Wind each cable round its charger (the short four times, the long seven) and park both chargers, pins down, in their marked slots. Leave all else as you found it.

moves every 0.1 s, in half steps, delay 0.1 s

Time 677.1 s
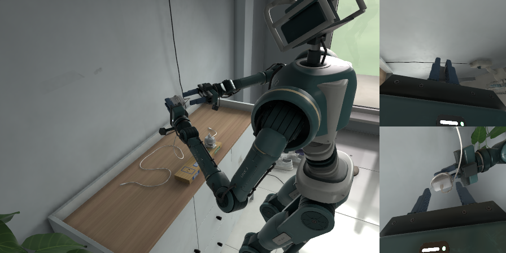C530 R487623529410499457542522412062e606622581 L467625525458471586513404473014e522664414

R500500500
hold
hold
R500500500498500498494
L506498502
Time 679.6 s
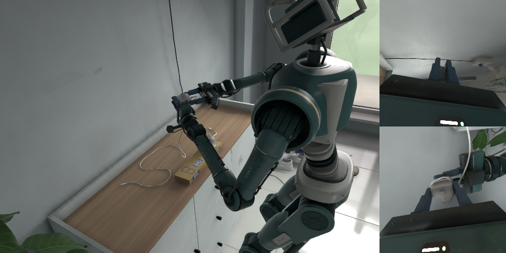C530 R487623529410500457541529414052e606622581 L474624529458471586513404474014e528667418

hold
hold
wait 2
L502500500500500500513
hold
hold
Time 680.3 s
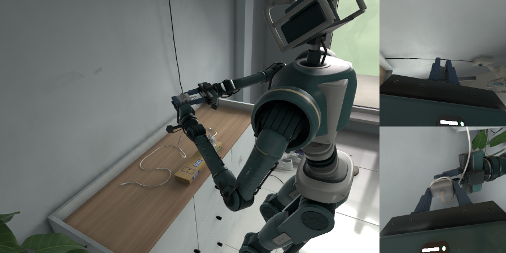C530 R487623529410500457542529414052e606621581 L474624529458471586513404474019e528667418

hold
L505504488500500500533
L516510467
L529522442496500506500
L542532422491498517500
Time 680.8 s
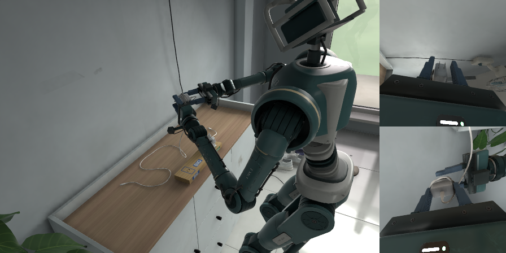C530 R487623529410500457541529414052e606622581 L476625525458471586513404474044e530667415

L546536427478492533500
L540532460459488560500
L531530488446486579500e481484451
R500500500 L526528499443484585500e476484465
L524528501445484585500e472482472
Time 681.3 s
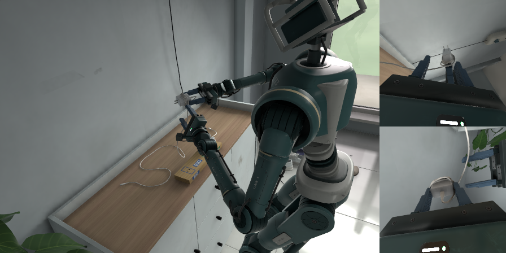C530 R487623529410500457541529414052e606622581 L486634511462479590553415502060e533666394

L524528499443484587500
L520528499447484581500
L516524499452486571500
L514518499459488560500
L510514497470492544500
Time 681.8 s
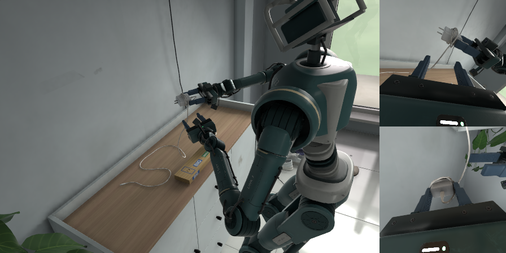C530 R487623529410500457541529414052e606622581 L492641511459496591591486540060e525661388

L506510500484496527500
L502506500493498510500
L502502500
hold
hold
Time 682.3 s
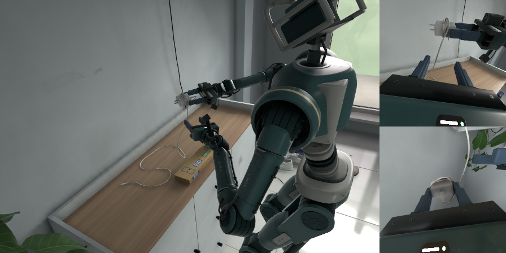C530 R487623529410500457541529414052e606622581 L493643510456500590589514544060e523659387

L488500505491500519486
L477500513482500535500
L462500532478500543500
L453500553480500541500e451484549
L455500563489500525500
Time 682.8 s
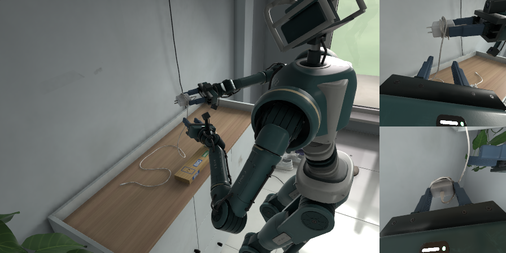C530 R487623529410500457541529414052e606622581 L488644514456500590583537541046e515656390

L465500562496500508500
L479498549
L486498535500500498462
L495500518
L502500508
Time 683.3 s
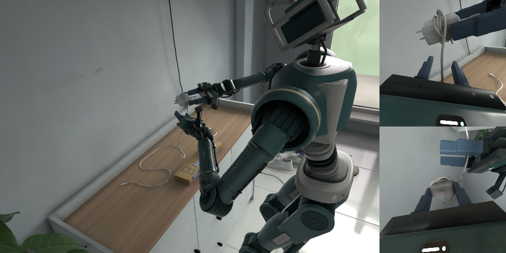C530 R487623529410500457541529414052e606622581 L479643528456500590579548539046e508655405

L508500504
R500498500496500500500 L508500504
R500500500475498489500
R500500500448498475500 L500500504
R500498502424498462500 L496500508
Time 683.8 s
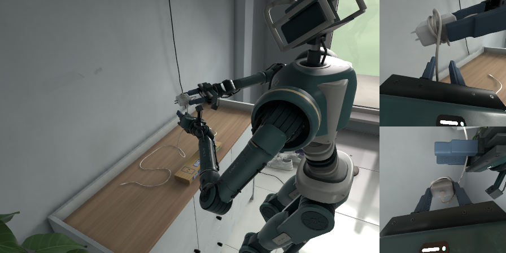C530 R487623529410500456543521412052e606622581 L481643529456500590579548538028e509655406

R500500500407500455500 L495500512
R500500500401500452500 L493500512
R500498498399500450500 L493500514
R500498500399500450500 L493500514
R502498500397500450500 L493500512
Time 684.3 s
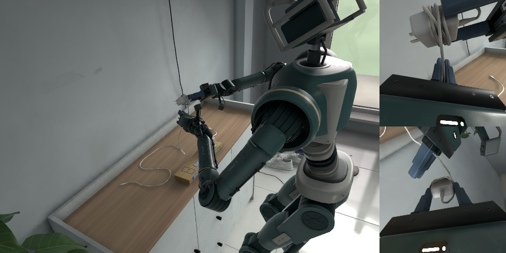C530 R487623529410500456529425440052e605621581 L479644533456500590579548538006e508655410

R500500500399500450500
R500500500399500450500 L498500502
R500500500399500450500e494472508
R500500500403500453500
R500498500428502464500
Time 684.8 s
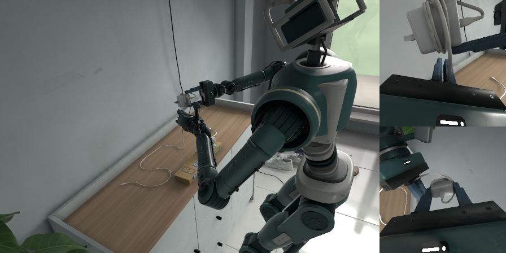C530 R487623529410500456490403521052e605618582 L478644534456500590579548538006e508655410

R500500498453504477500e496484504
R500500500467506482500e491456511
R500500504469506482500
R500500502469506484500
R500500500467506484500
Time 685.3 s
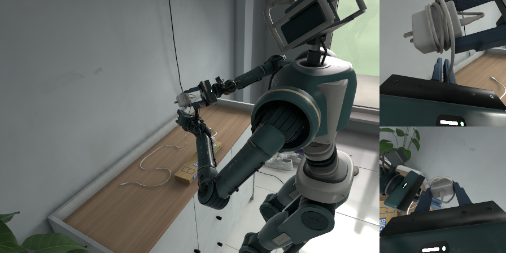C530 R487623529409501459471429564052e604611584 L478644534456500590579548538006e508655410

R500498500442504473500
R500500500414504463500
R500500500401502458500
R500498498397498458500
R500500498395496456500 L498500498
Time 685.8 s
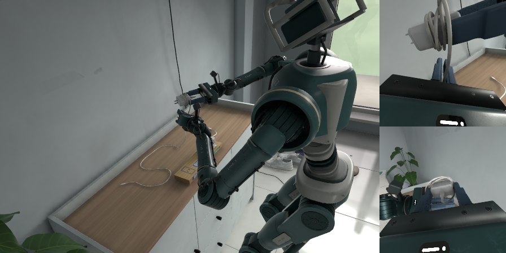C530 R487623529408502462462490592052e604613584 L478643534456500590579548538006e508655410

R500500500397494458500
R500498500395494456500
R502498498399496454500
R500500500401498452500
R500500500401500450500
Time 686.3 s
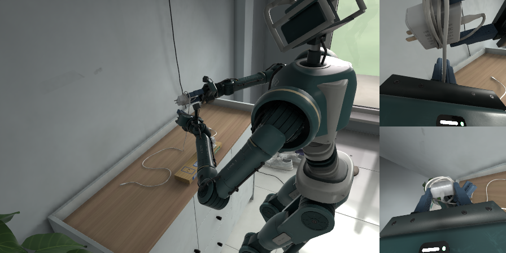C530 R487623529410500456475583550052e606622581 L478644534456500590579548538006e507655410

R500500500399500450500 L500500500502500498500
R500498500399500450500 L500500500504500494500
R500500500399500450500 L500500500504500494500
R500500500401500450500 L500500500502500494500
R500500500401500450500 L500500500502500494500
